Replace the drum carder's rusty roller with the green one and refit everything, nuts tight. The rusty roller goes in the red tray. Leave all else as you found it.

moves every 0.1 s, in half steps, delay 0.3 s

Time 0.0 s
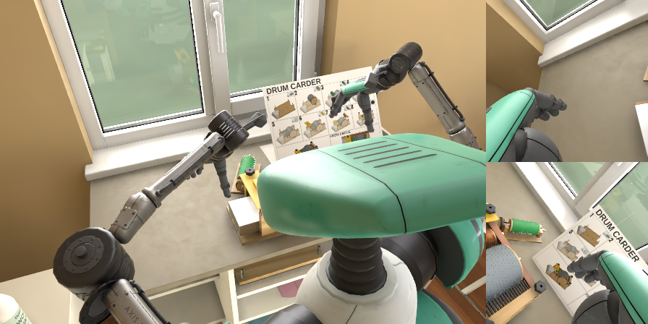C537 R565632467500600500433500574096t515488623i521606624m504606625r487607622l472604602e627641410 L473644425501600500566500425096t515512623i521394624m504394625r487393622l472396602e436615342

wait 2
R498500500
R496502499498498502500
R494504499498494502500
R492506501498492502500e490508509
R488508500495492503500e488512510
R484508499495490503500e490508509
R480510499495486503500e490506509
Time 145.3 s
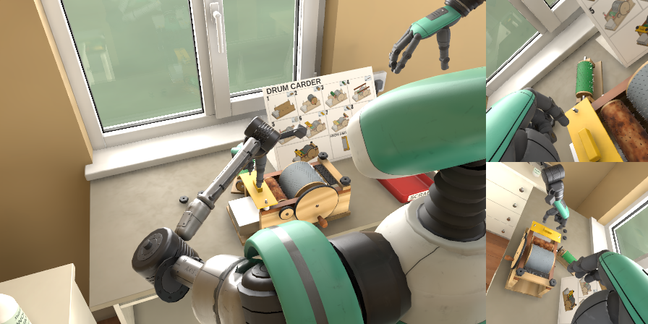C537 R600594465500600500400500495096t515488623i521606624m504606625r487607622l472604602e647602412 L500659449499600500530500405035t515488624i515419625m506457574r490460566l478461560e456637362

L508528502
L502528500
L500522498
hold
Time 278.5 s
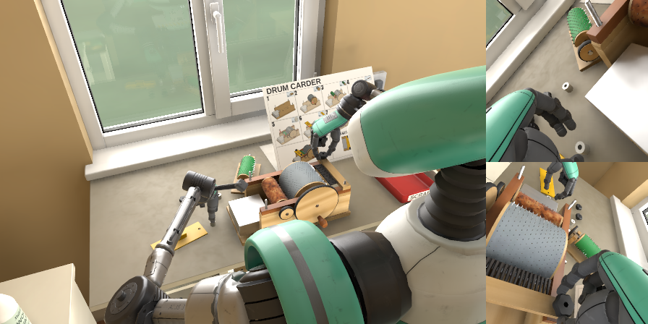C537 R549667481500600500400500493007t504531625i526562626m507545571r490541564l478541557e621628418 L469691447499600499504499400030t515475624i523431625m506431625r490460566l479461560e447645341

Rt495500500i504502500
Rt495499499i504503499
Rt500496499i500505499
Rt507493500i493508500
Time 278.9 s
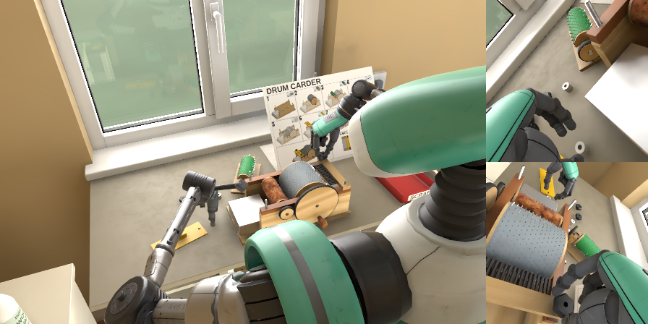C537 R549667481500600500400500493005t499532625i530560626m507545571r490541564l478541557e621628419 L469691447499600499504499400030t515475624i523431625m506431625r490460566l479461560e447645341

Rt514491500i487508500
Rt515493500i486505500
Rt510499500i491500500
Rt505506499i497494499
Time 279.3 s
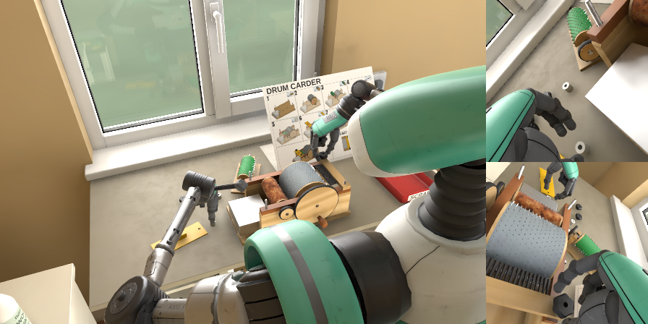C537 R549667481500600500400500493017t508525625i522569625m507545571r490541564l478541557e621628419 L469691447499600499504499400030t515475624i523431625m506431625r490460566l479461560e447645341

Rt502511498i500489498
Rt499510498i501489498
hold
Rt498509498i503491498
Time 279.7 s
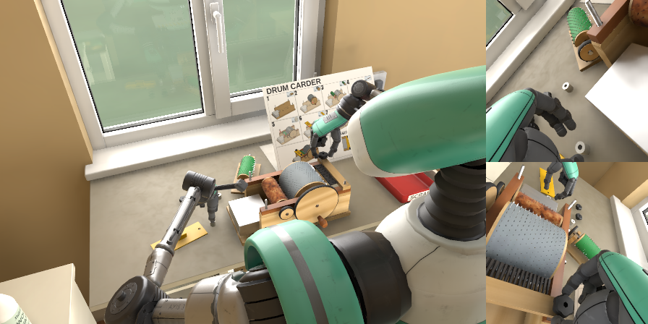C537 R549667481500600500400500493012t515528624i516566625m507545571r490541564l478541557e621628419 L469691447499600499504499400030t515475624i523431625m506431625r490460566l479461560e447645341

Rt497509498i504491498
Rt496510498i505490498
Rt495511499i505489498
Rt495512499i504489498
Rt497513499i503488498
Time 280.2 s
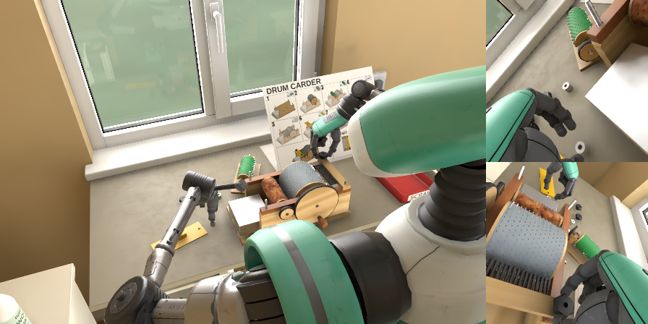C537 R549667481500600500400500493012t512528624i519565625m507545571r490541564l478541557e621628419 L469691447499600499504499400030t515475624i523431625m506431625r490460566l479461560e447645341

Rt499513498
Rt496504500i503497500
Rt496501500i504500500
Rt496499500i505502500
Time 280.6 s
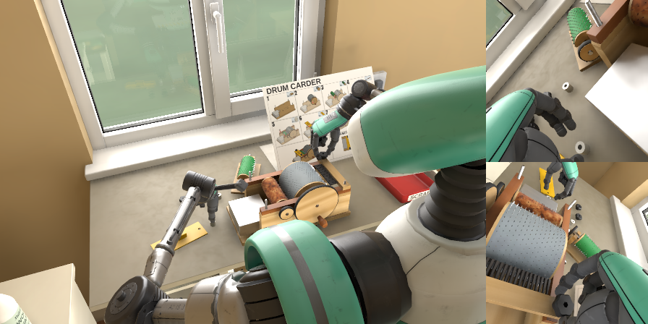C537 R549667481500600500400500493006t503532625i527561626m507545571r490541564l478541557e621628419 L469691447499600499504499400030t515475624i523431625m506431625r490460566l479461560e447645341

Rt499497499i502504499
Rt505494500i496507500
Rt512492500i489508500
Rt515492500i485507500
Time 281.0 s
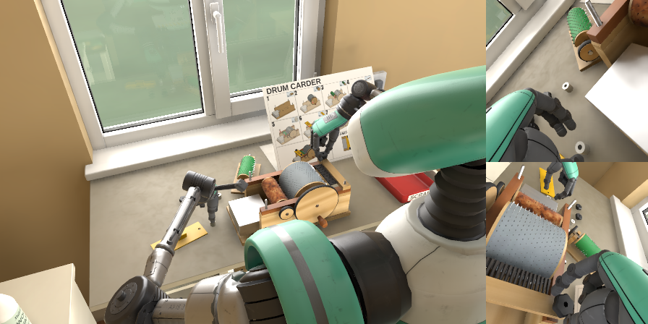C537 R549667481500600500400500493005t497532625i532561626m507545571r490541564l478541557e621628419 L469691447499600499504499400030t515475624i523431625m506431625r490460566l479461560e447645341

Rt512497499i489502499
Rt506503499i494496499
Rt503509499i499491499
Rt501511499i500489499
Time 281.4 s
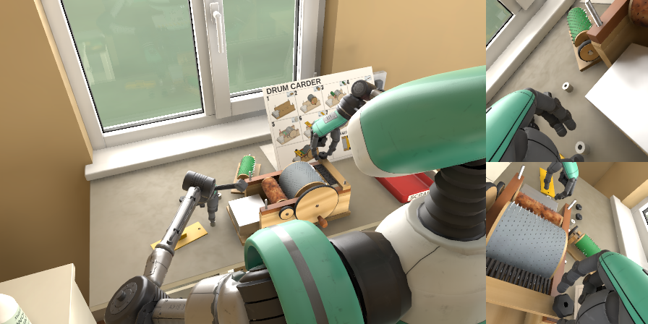C537 R549667481500600500400500493018t511524625i519570626m507545571r490541564l478541557e621628419 L469691447499600499504499400030t515475624i523431625m506431625r490460566l479461560e447645341

Rt498509498i501490498
Ri502490498
Rt497509498i504490498
Rt496510498i505490497
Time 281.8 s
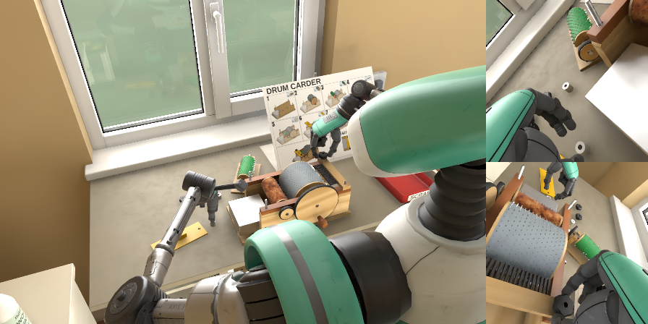C537 R549667481500600500400500493012t515528624i515566626m507545571r490541564l478541557e621628419 L469691447499600499504499400030t515475624i523431625m506431625r490460566l479461560e447645341

Rt495511498i505489497
Rt496512498i505489497
Rt497513499i504489498
Rt498513499i502488498
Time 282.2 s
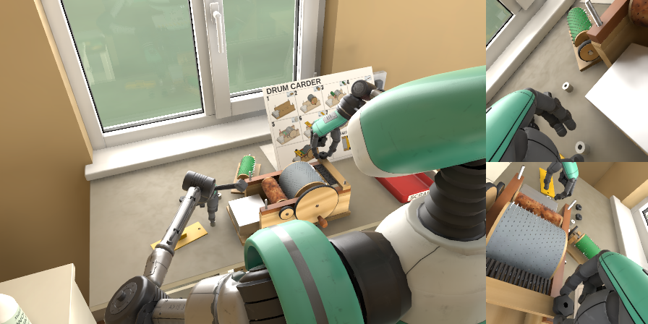C537 R549667481500600500400500493011t510528624i520565626m507545571r490541564l478541557e621628419 L469691447499600499504499400030t515475624i523431625m506431625r490460566l479461560e447645341

hold
Rt497502500i503499500
Rt495499500i504502500
Rt496498500i504503500
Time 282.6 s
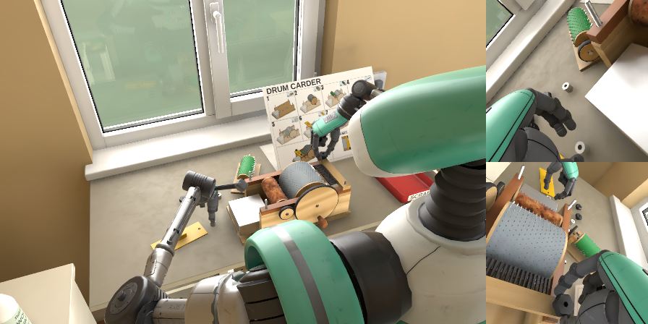C537 R549667481500600500400500493004t501533624i528560626m507545571r490541564l478541557e621628419 L469691447499600499504499400030t515475624i523431625m506431625r490460566l479461560e447645341

Rt501495500i499506500
Rt509492500i492508500
Rt515492500i486507500
Rt514494500i486505500
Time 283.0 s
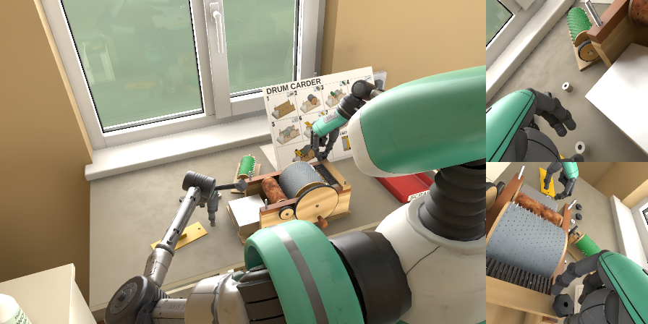C537 R549667481500600500400500493006t497532624i532562626m507545571r490541564l478541557e621628419 L469691447499600499504499400030t515475624i523431625m506431625r490460566l479461560e447645341

Rt509500499i492499499
Rt504507499i497493499
Rt502511498i501488498
Rt499510498i501489498
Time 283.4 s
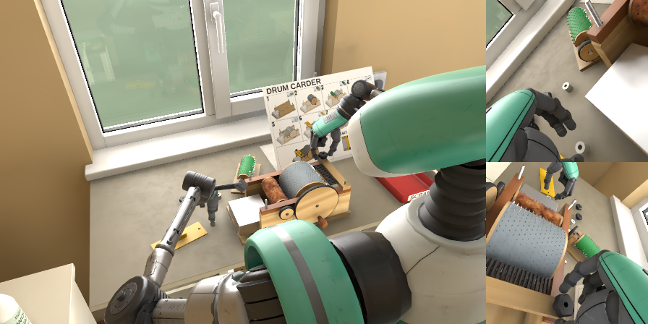C537 R549667481500600500400500493019t513524625i517570626m507545571r490541564l478541557e621628419 L469691447499600499504499400030t515475624i523431625m506431625r490460566l479461560e447645341

Rt498509498i502490498
Rt497509498i503491498
Rt496510498i504490498
Rt496511498i505490497
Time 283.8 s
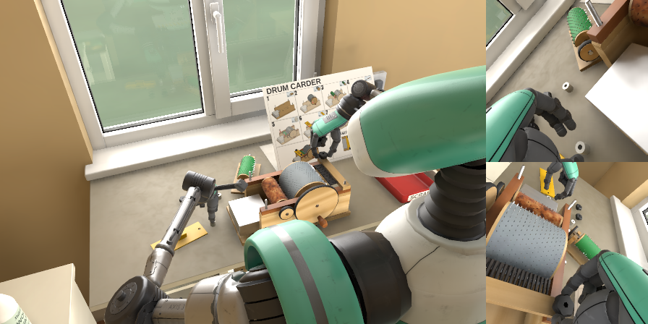C537 R549667481500600500400500493012t514528624i516566626m507545571r490541564l478541557e621628419 L469691447499600499504499400030t515475624i523431625m506431625r490460566l479461560e447645341

Rt495512498i505489497
Rt496512498i504488497
Rt497513499i503488498
Rt499513499
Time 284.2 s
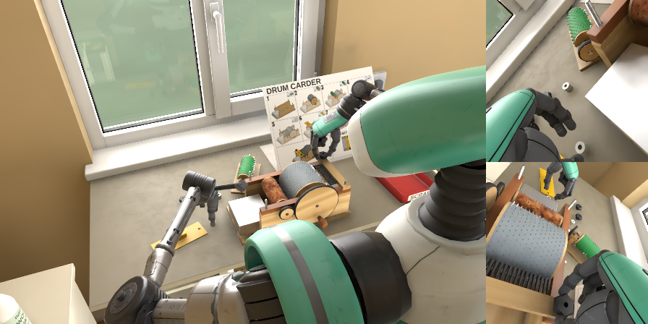C537 R549667481500600500400500493010t508529624i523564625m507545571r490541564l478541557e621628419 L469691447499600499504499400030t515475624i523431625m506431625r490460566l479461560e447645341

Rt496503500i503498500
Rt496500500i504501500
Rt495498500i504502500
Rt499497500i501504500
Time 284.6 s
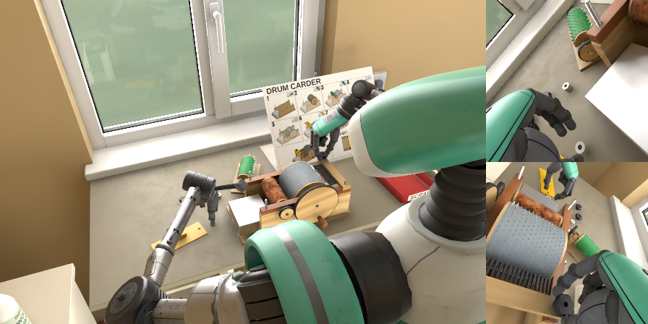C537 R549667481500600500400500493004t501533625i529560626m507545571r490541564l478541557e621628419 L469691447499600499504499400030t515475624i523431625m506431625r490460566l479461560e447645341

Rt506494500i494507500
Rt513492500i488508500
Rt515493500i485506500
Rt511498499i490501499
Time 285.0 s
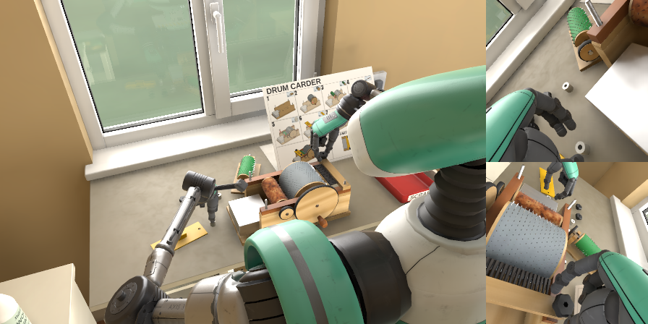C537 R549667481500600500400500493009t499530625i530564626m507545571r490541564l478541557e621628419 L469691447499600499504499400030t515475624i523431625m506431625r490460566l479461560e447645341

Rt506504499i495495499
Rt502510498i499490498
Rt501511498i500489498
Rt499509498i502490498
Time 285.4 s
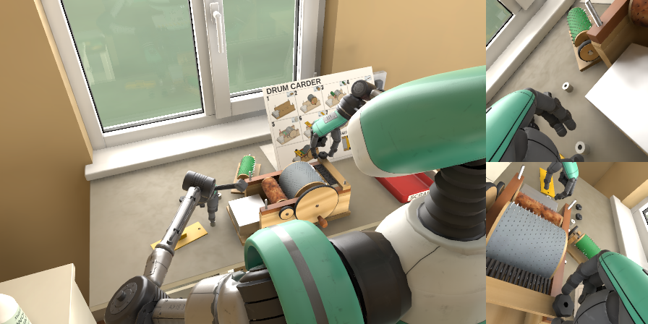C537 R549667481500600500400500493015t515526624i516568625m507545571r490541564l478541557e621628419 L469691447499600499504499400030t515475624i523431625m506431625r490460566l479461560e447645341

Rt498509498
Rt496509498i504491498
Rt496510498i505490498
Rt495511498i506489498
Rt495512499i504489498
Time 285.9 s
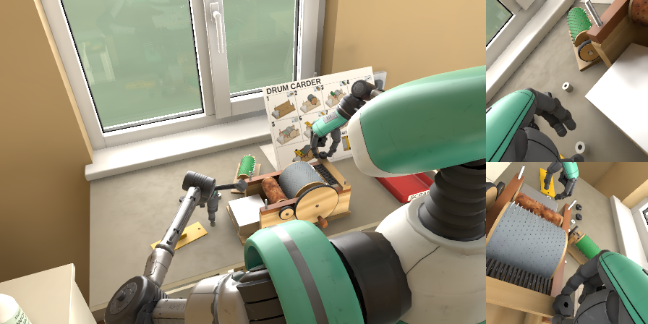C537 R549667481500600500400500493012t513528624i517566625m507545571r490541564l478541557e621628419 L469691447499600499504499400030t515475624i523431625m506431625r490460566l479461560e447645341

Rt496513499i503489498
Rt498513499i501489498
Rt500513498i500489497
Rt496502500i504499500
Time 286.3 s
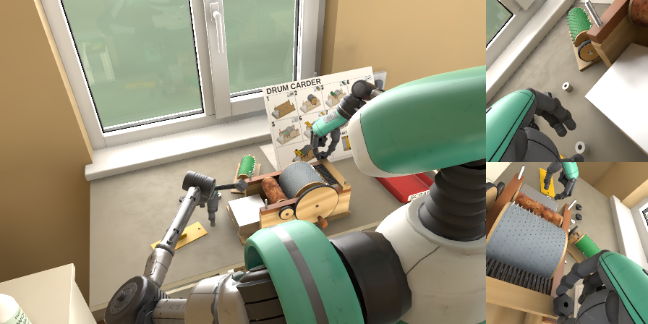C537 R549667481500600500400500493008t504531625i525562626m507545571r490541564l478541557e621628418 L469691447499600499504499400030t515475624i523431625m506431625r490460566l479461560e447645341

Rt495499500i505502500
Rt497497500i503504500
Rt503494500i498507500
Rt510492500i490508500
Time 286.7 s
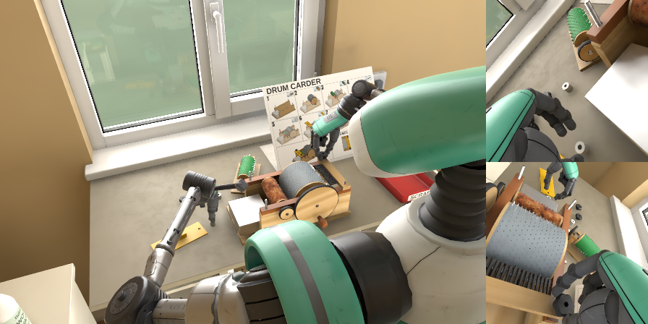C537 R549667481500600500400500493004t498533625i531560626m507545571r490541564l478541557e621628418 L469691447499600499504499400030t515475624i523431625m506431625r490460566l479461560e447645341

Rt515492499i486507500
Rt513496499i488503500
Rt508502499i493497499
Rt503508499i498492499
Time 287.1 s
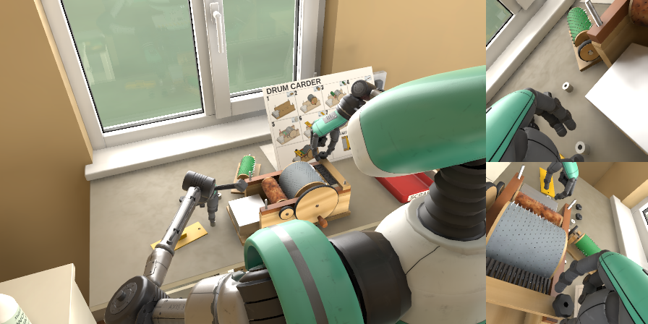C537 R549667481500600500400500493017t510524625i520569626m507545571r490541564l478541557e621628419 L469691447499600499504499400030t515475624i523431625m506431625r490460566l479461560e447645341

Rt501511498i500489498
Rt498509498i501490498
Ri502491498
Rt497509498i503491498
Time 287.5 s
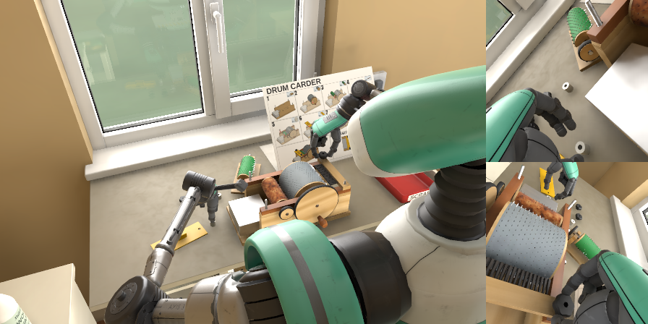C537 R549667481500600500400500493012t515528624i515566625m507545571r490541564l478541557e621628419 L469691447499600499504499400030t515475624i523431625m506431625r490460566l479461560e447645341

Rt496510499i504490498
Rt495511499i505490498
Rt495512499i505489498
Rt496513498i504488497
Rt498513498i503488497
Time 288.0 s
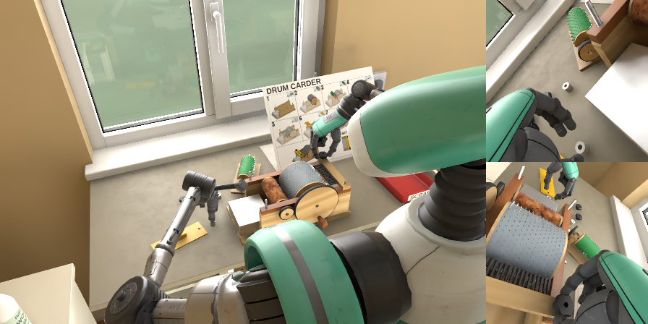C537 R549667481500600500400500493011t511528624i519565626m507545571r490541564l478541557e621628419 L469691447499600499504499400030t515475624i523431625m506431625r490460566l479461560e447645341

Rt500513498
Rt497503500i503498500
Rt496499500i504502500
Rt496498500i504503500
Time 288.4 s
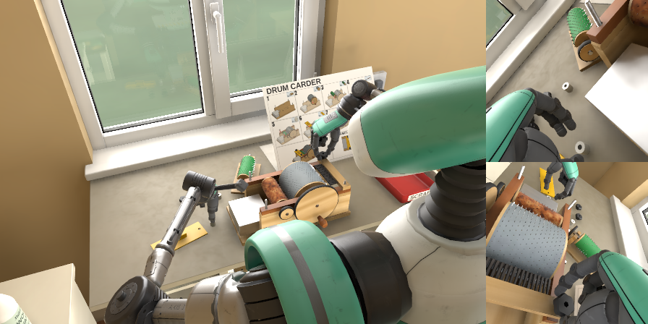C537 R549667481500600500400500493004t502533624i528559625m507545571r490541564l478541557e621628418 L469691447499600499504499400030t515475624i523431625m506431625r490460566l479461560e447645341

Rt500496500i500505500
Rt507493500i493508500
Rt514492500i487508500
Rt515494499i486506500
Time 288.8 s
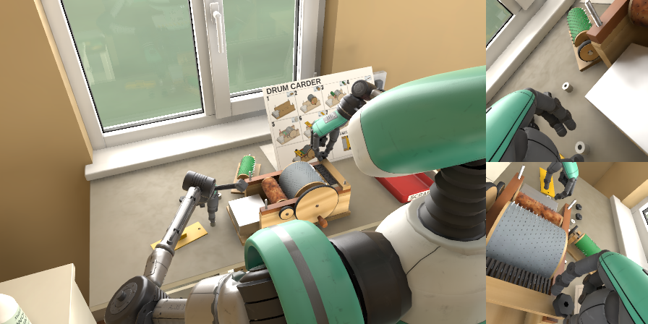C537 R549667481500600500400500493006t497532624i532561625m507545571r490541564l478541557e621628419 L469691447499600499504499400030t515475624i523431625m506431625r490460566l479461560e447645341

Rt510499499i491500500
Rt504505499i496493499
Rt501510499i499489499
Rt499510498i501489498
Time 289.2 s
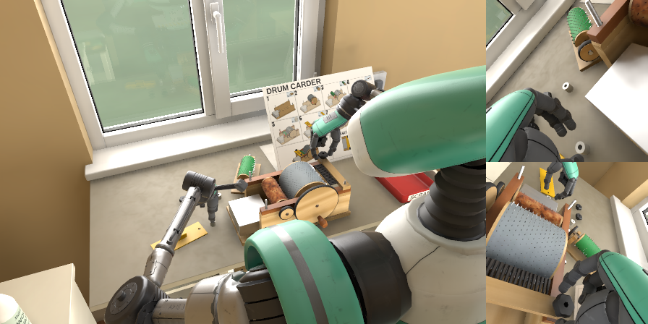C537 R549667481500600500400500493018t514524624i516570625m507545571r490541564l478541557e621628419 L469691447499600499504499400030t515475624i523431625m506431625r490460566l479461560e447645341

hold
Rt498509499i503491498
Rt496509499i504491498
Rt495510498i505490497
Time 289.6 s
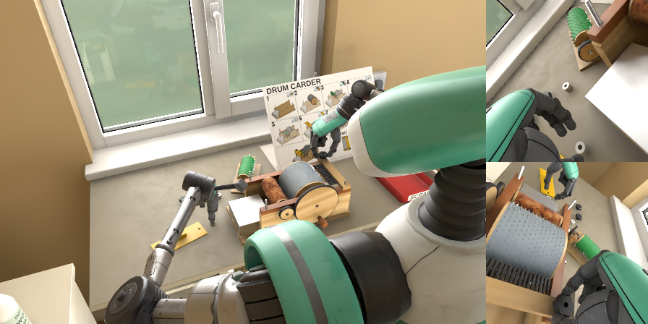C537 R549667481500600500400500493012t514528624i515566626m507545571r490541564l478541557e621628419 L469691447499600499504499400030t515475624i523431625m506431625r490460566l479461560e447645341

Rt495511498i505489497
Rt496512498i504489497
Rt497513499i503488498
Rt499513499i502488498
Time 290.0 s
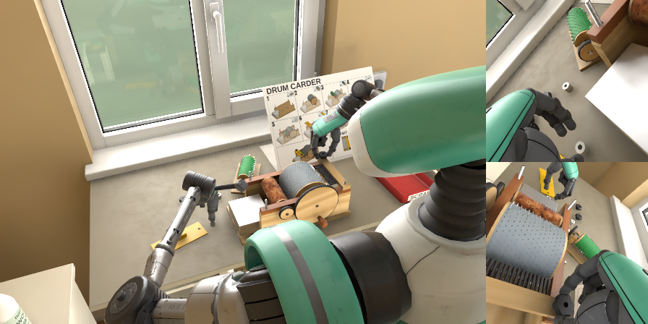C537 R549667481500600500400500493011t509529624i521565626m507545571r490541564l478541557e621628419 L469691447499600499504499400030t515475624i523431625m506431625r490460566l479461560e447645341

Rt496504500i503497500
Rt496501500i503500500
Rt496499500i504503500
Rt499497500i502504500
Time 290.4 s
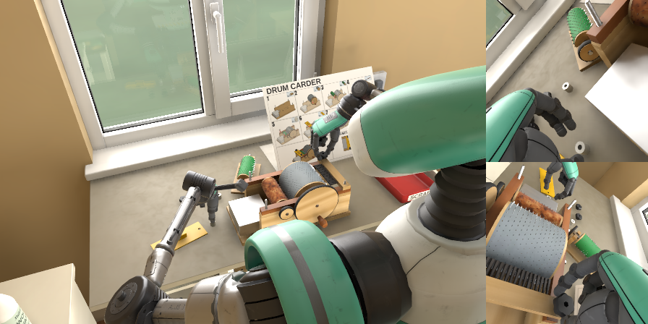C537 R549667481500600500400500493004t501533625i528559626m507545571r490541564l478541557e621628419 L469691447499600499504499400030t515475624i523431625m506431625r490460566l479461560e447645341

Rt505494500i497507500
Rt512492500i489508500
Rt515492500i485506500
Rt512497499i489502499
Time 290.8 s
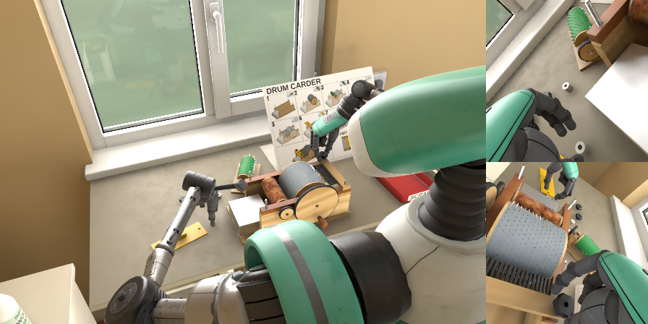C537 R549667481500600500400500493009t499531625i531564626m507545571r490541564l478541557e621628419 L469691447499600499504499400030t515475624i523431625m506431625r490460566l479461560e447645341

Rt506503499i494496499
Rt503509498i499491498
Rt501511498i500489498
Rt499509498i502490498
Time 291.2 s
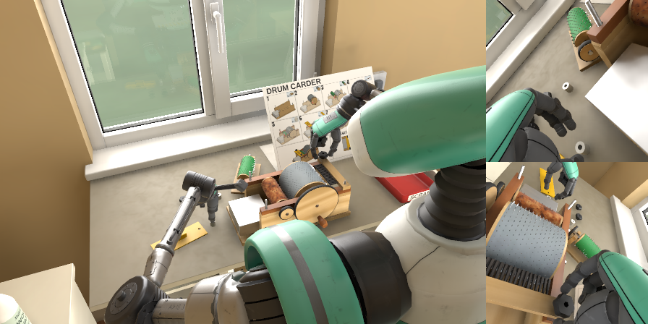C537 R549667481500600500400500493017t514525624i516569625m507545571r490541564l478541557e621628419 L469691447499600499504499400030t515475624i523431625m506431625r490460566l479461560e447645341

Rt498509498
Rt497509498i504490498
Rt496510498i504490498
Rt495511499i505489498
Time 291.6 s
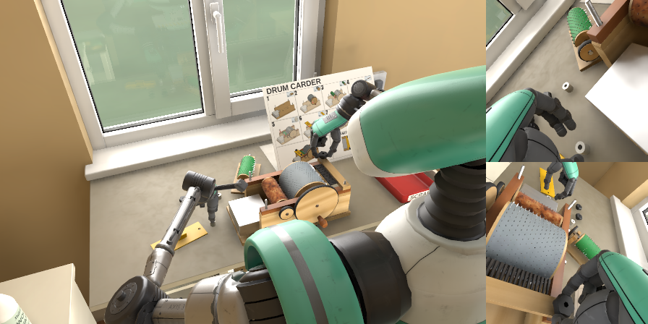C537 R549667481500600500400500493012t514528624i516566625m507545571r490541564l478541557e621628419 L469691447499600499504499400030t515475624i523431625m506431625r490460566l479461560e447645341

Rt496512499i505489498
Rt497513499i504488498
Rt498513498
Ri500489497
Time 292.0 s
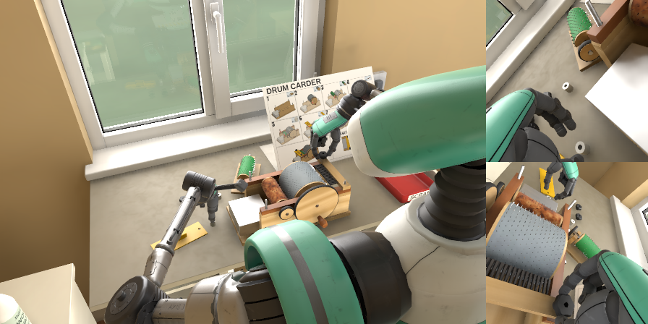C537 R549667481500600500400500493010t508529624i522564626m507545571r490541564l478541557e621628419 L469691447499600499504499400030t515475624i523431625m506431625r490460566l479461560e447645341

Rt497502500i503499500
Rt496499500i505502500
Rt496498500i503503500
Rt502495500i499506500
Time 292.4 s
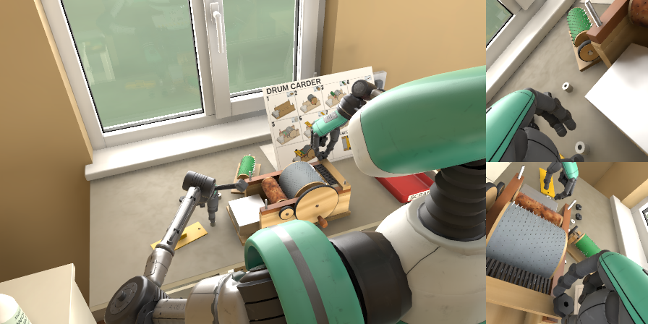C537 R549667481500600500400500493003t501534624i528559626m507545571r490541564l478541557e621628419 L469691447499600499504499400030t515475624i523431625m506431625r490460566l479461560e447645341

Rt509492500i492508500
Rt514492500i486508500
Rt514494500i487505500
Rt509500499i492498499
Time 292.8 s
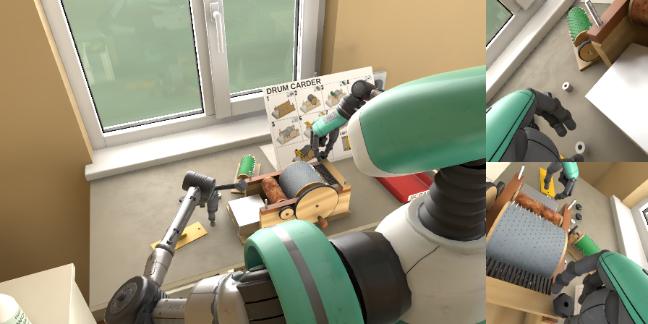C537 R549667481500600500400500493009t499530624i530564626m507545571r490541564l478541557e621628419 L469691447499600499504499400030t515475624i523431625m506431625r490460566l479461560e447645341

Rt504507499i497492499
Rt502511498i500489498
Rt499510498i501490498
Rt498509498
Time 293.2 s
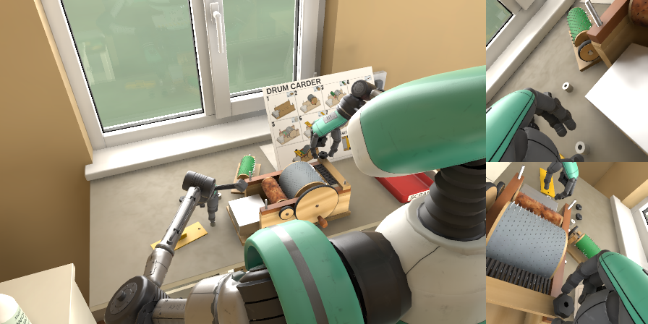C537 R549667481500600500400500493017t515525624i516568625m507545571r490541564l478541557e621628419 L469691447499600499504499400030t515475624i523431625m506431625r490460566l479461560e447645341

Rt497509498i503490498
Rt496510498i504490498
Rt495510499i505490498
Rt495512499i505489498
Rt495513499i504488498
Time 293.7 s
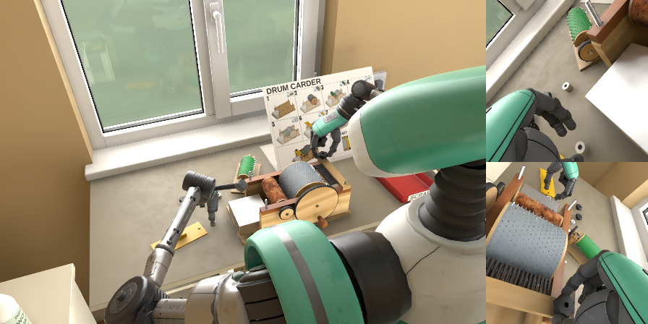C537 R549667481500600500400500493012t513528624i517566625m507545571r490541564l478541557e621628419 L469691447499600499504499400030t515475624i523431625m506431625r490460566l479461560e447645341

Rt497513498i503488497
Rt499513498i501488497
Rt497503500i503498500
Rt496500500i504501500
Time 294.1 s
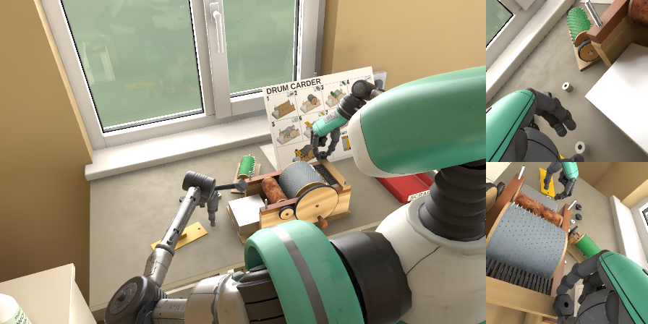C537 R549667481500600500400500493007t504531625i525562626m507545571r490541564l478541557e621628419 L469691447499600499504499400030t515475624i523431625m506431625r490460566l479461560e447645341

Rt495498500i504502500
Rt499496500i501504500
Rt506493500i494507500
Rt513492500i488508500
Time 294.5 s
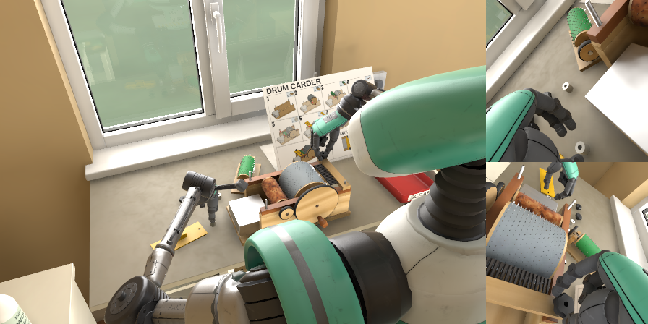C537 R549667481500600500400500493005t498533625i531560626m507545571r490541564l478541557e621628419 L469691447499600499504499400030t515475624i523431625m506431625r490460566l479461560e447645341

Rt515493500i485506500
Rt511498499i490501499
Rt506505499i495495499
Rt502510498i499490498
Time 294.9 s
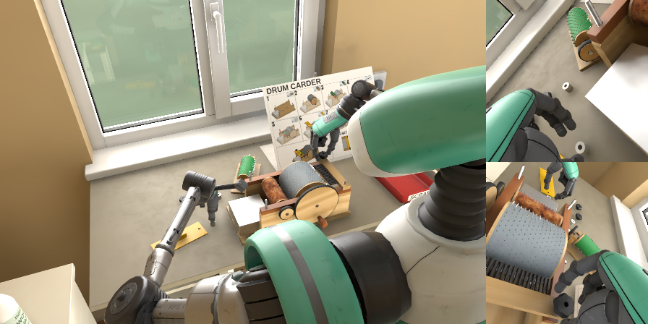C537 R549667481500600500400500493016t507526625i523569626m507545571r490541564l478541557e621628419 L469691447499600499504499400030t515475624i523431625m506431625r490460566l479461560e447645341

Rt501511498i501489498
Rt499509498
Rt498509498i503491498
Rt496509498i504490498
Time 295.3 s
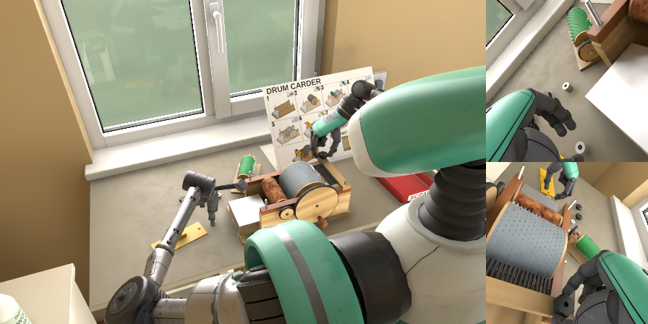C537 R549667481500600500400500492012t515528624i515566625m507545571r490541564l478541557e621628419 L469691447499600499504499400030t515475624i523431625m506431625r490460566l479461560e447645341

Rt495510498i505490498
Rt495511499i505489498
Rt496512499i505489498
Rt497513499i503489498
Rt499513499i501489498
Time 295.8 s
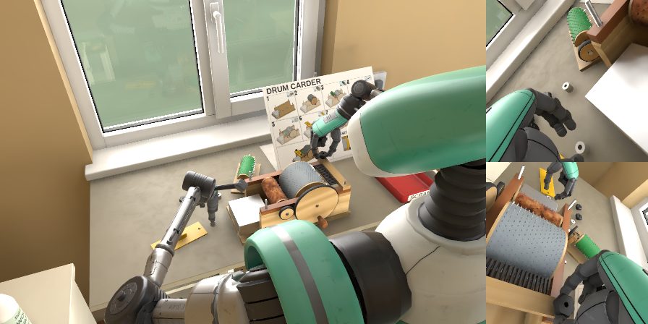C537 R549667481500600500400500493011t509528624i520565625m507545571r490541564l478541557e621628419 L469691447499600499504499400030t515475624i523431625m506431625r490460566l479461560e447645341

hold
Rt497501500i503500500
Rt496498500i505502500
Rt498497500i504504500
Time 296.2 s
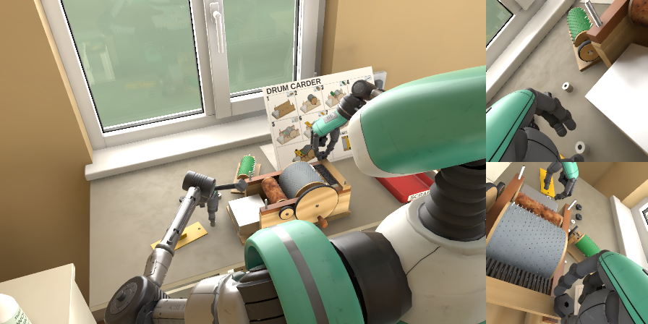C537 R549667481500600500400500493003t500534624i528559626m507545571r490541564l478541557e621628419 L469691447499600499504499400030t515475624i523431625m506431625r490460566l479461560e447645341

Rt503494500i498506500
Rt510492500i490508500
Rt515492500i486507500
Rt513496499i487503499
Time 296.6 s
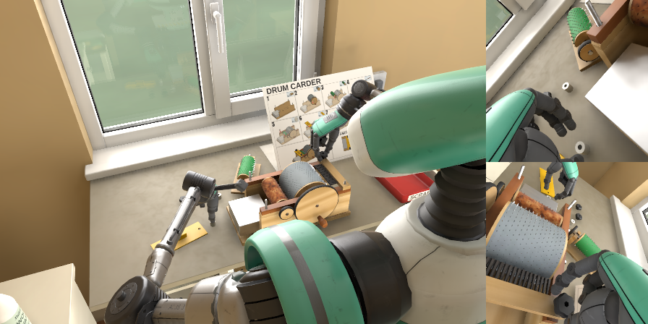C537 R549667481500600500400500493008t498531625i531563626m507545571r490541564l478541557e621628419 L469691447499600499504499400030t515475624i523431625m506431625r490460566l479461560e447645341

Rt508502499i493497499
Rt503508499i498492499
Rt502511498i501489498
Rt499509498i501490498
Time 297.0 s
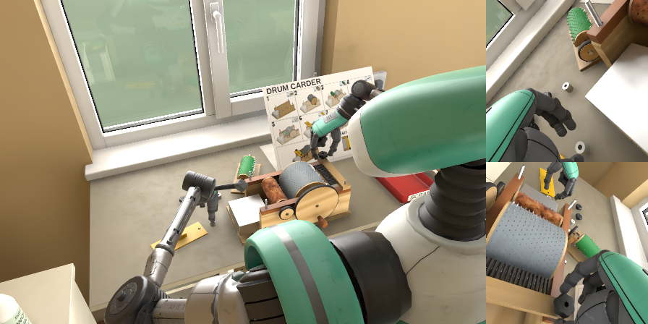C537 R549667481500600500400500493017t513524624i516569625m507545571r490541564l478541557e621628419 L469691447499600499504499400030t515475624i523431625m506431625r490460566l479461560e447645341

Ri502491498
Rt498509498
Rt498509498i503491498
Rt498509498i503491498
